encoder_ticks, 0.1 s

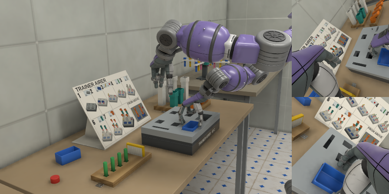R joints 65 -1 -60 75 1 -89 75, 547 54 107, 1 1 -100, 94 -33 0, 62, tips 15 8 125, 24 85 126, 6 85 126, -10 40 66. L joints 97 39 -58 57 95 -76 -47, 627 238 302, 0 0 -100, -51 86 0, 96, tips 15 12 123, 24 -105 124, 6 -106 125, -10 -40 66. Torso joints 470. Base. Camera 450 1260 563, 22 -94 -27, -97 -22 -4
2784,2041,1362,2900,2058,1036,2907,62,15,8,125,24,85,126,6,85,126,-10,40,66,3147,2494,1383,2699,3128,1179,1509,96,15,12,123,24,-105,124,6,-106,125,-10,-40,66,470,0,0,2048

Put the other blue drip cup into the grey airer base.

2793,2089,1380,2990,2096,1011,2844,63,15,8,125,24,85,126,6,85,126,-10,40,65,3147,2493,1382,2700,3127,1180,1511,96,15,12,123,24,-106,124,6,-106,125,-10,-40,66,470,0,0,2048
